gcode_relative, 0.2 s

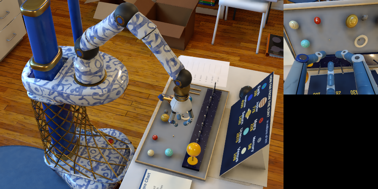R 557 -131 121, 1 1 -100, 57 82 1, 29, tips 0 -23 146, 19 11 145, -19 11 145. Camera 782 -1259 1378, -24 68 -69, 95 31 -3

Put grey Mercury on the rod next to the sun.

G91 G1 X-25.5 Y35.0 Z-14.6 A-0.3 B-0.3 C-0.4 S20.6
M100 (thumb) 0.0 3.8 -1.1
M100 (index) -3.4 -2.0 -1.4
M100 (middle) 4.3 -3.0 -1.4
